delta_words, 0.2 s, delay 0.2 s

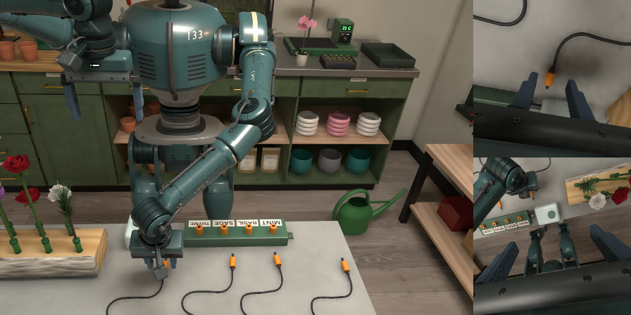R -239 334 630, 0 100 0, -100 0 -6, 110. L -150 697 567, -2 97 25, -100 -1 -5, 44. Base. Camera 1562, 2 56 83, 100 -4 0

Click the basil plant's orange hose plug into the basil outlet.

R right 0 L down 5 tipaway 0 B500500500
